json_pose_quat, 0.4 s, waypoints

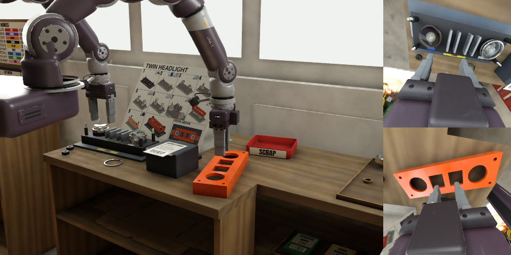R 403 -470 85, 0 0 -100, -100 -9 0, 36. L 483 -8 116, 1 -1 -100, -16 -99 1, 67. Base. Camera -673 -852 470, 88 39 -27, 40 -92 -1
{"right": {"position": [0.403, -0.470, 0.085], "rotation": [0.000, -0.737, 0.676, -0.002], "gripper": 0.036}, "left": {"position": [0.483, -0.008, 0.116], "rotation": [0.006, 0.997, -0.079, 0.004], "gripper": 0.067}, "base": [0.000, 0.000, 0.000]}

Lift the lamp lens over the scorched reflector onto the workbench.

{"right": {"rotation": [0.001, -0.737, 0.676, -0.002]}, "left": {"position": [0.526, 0.035, 0.113], "rotation": [0.002, 0.997, -0.078, 0.004]}}
